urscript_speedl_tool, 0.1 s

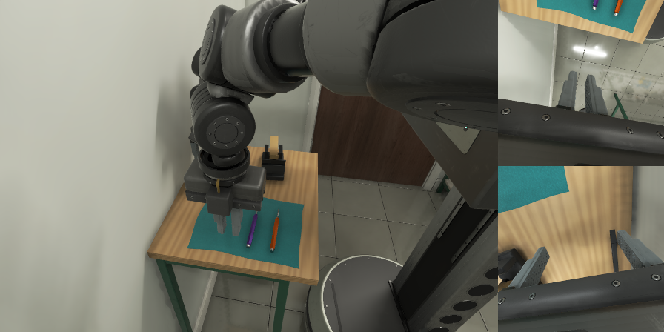R -100 526 669, 0 100 0, -98 0 18, 104. L -34 382 307, 0 100 0, 98 0 -20, 14. Base. Camera 589, 0 63 77, 100 0 0

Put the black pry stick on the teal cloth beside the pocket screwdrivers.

speedl(in_tool([-0.212, 0.070, -0.007, 0.00, 0.00, 0.00]), a=5) # right
rq_move(15) # right
speedl(in_tool([0.000, 0.000, 0.000, 0.00, 0.00, 0.00]), a=5) # left
rq_move(222) # left
set_base([0.000, 0.000, 0.00])
